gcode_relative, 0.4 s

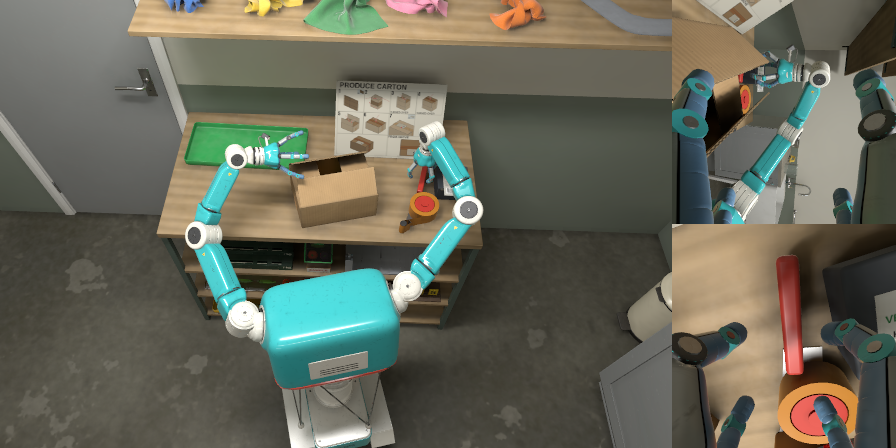R 517 -451 107, 3 1 -100, -97 -23 -3, 77, tips 0 -45 123, 45 0 123, 0 45 123, -45 0 123. L 533 -5 292, 0 -98 -20, 71 -14 69, 126, tips 0 73 124, 73 0 123, 0 -72 124, -73 0 123. Base. Camera -605 119 1642, 53 -11 -84, -21 -98 0

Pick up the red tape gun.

T1 G91 G1 X2.8 Y-9.5 Z-12.3 A0.0 B0.6 C3.6 S77.9
